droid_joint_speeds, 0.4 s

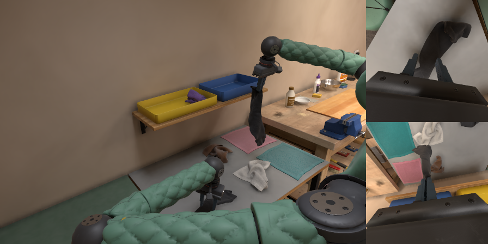R joints 111 57 -85 116 100 -99 59, 683 -273 468, 21 0 -98, 0 100 0, 3. L joints 79 52 -97 132 68 -86 23, 564 175 65, 10 7 -99, 85 51 12, 45. Torso joints 649. Camera -49 678 856, 75 -50 -43, -57 -82 -6

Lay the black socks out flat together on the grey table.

[0.00, 0.00, 0.00, 0.00, 0.00, 0.00, 0.00, 0.97, 0.01, 0.05, -0.14, 0.08, -0.27, 0.15, -0.51, 0.63, -0.001]
